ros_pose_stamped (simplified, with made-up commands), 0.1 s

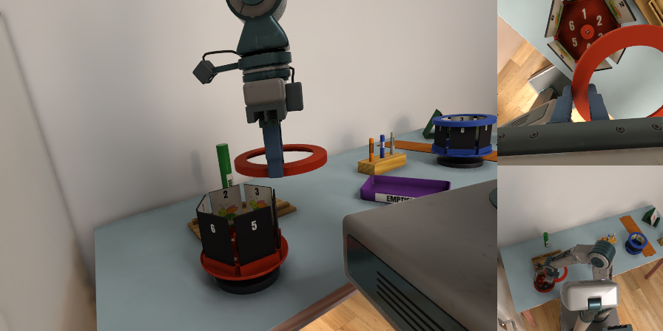R 265 262 196, 0 -1 -100, 91 -40 0, 20. Camera -104 379 311, 94 -20 -27, -24 -96 -12
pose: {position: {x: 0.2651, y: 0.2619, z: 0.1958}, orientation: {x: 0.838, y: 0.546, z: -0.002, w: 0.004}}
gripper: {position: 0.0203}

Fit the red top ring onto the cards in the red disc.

pose: {position: {x: 0.2569, y: 0.3137, z: 0.1917}, orientation: {x: 0.823, y: 0.568, z: 0.001, w: 0.002}}
gripper: {position: 0.0003}
